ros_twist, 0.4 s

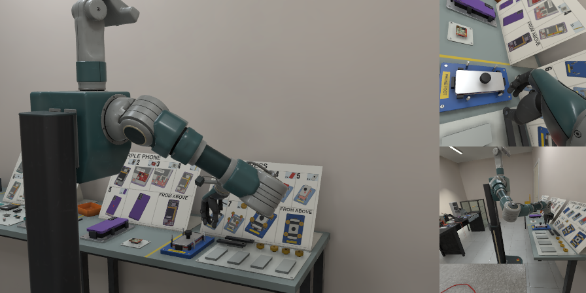R 482 -97 82, -2 0 -100, 52 86 -1, 30, tips 15 24 125, 24 69 126, 7 69 125, -10 40 66, -21 39 59. Base. Camera -777 -863 561, 86 50 -14, 50 -87 0

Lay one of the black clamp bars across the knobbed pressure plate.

twist: {linear: {x: 0.092, y: -0.137, z: -0.001}, angular: {x: -0.01, y: -0.04, z: -1.22}}
gripper: {position: 0.030}
thumb: {thumb_x: 0.000, thumb_y: 0.000, thumb_z: 0.000}
index: {index_x: 0.000, index_y: 0.000, index_z: 0.000}
middle: {middle_x: 0.000, middle_y: 0.000, middle_z: 0.000}
ring: {ring_x: 0.000, ring_y: 0.000, ring_z: 0.000}
little: {little_x: 0.000, little_y: 0.000, little_z: 0.000}
cmd_vel: {linear: {x: 0.000, y: 0.000}, angular: {z: 0.000}}
